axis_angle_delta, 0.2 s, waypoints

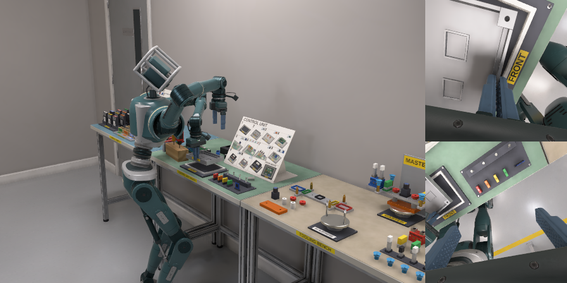R 301 -288 329, 0 0 -100, 0 -100 0, 110. L 256 -30 76, 1 1 -100, -91 -41 -1, 4. Base. Camera -420 -2356 880, 30 91 -28, 95 -32 0

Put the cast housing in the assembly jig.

right position: 0.0 0.0 0.0
left position: -0.9 -1.6 -1.9; rotation: -0.03 -0.08 -1.00 6.0; gripper: 0.0
base: 0.0 0.0 0.0
